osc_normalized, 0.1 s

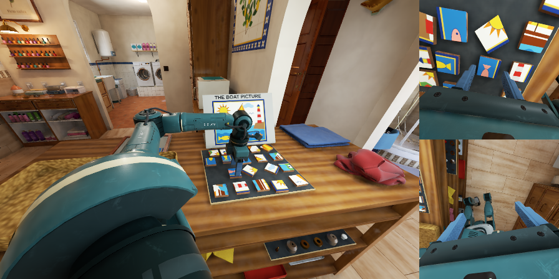R 357 -214 398, 0 0 -100, 0 -100 0, 110. L 412 391 50, 0 1 -100, -46 -89 0, 58. Base. Head 57 30. Camera 79 76 441, 47 73 -50, 84 -55 0

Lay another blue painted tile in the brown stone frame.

[0.000, 0.000, 0.000, 0.000, 0.000, 0.000, -1.00, 0.000, 0.000, 0.000, 0.000, 0.000, 0.000, -0.06, 0.000, 0.000, 0.000, 0.000, 0.000]
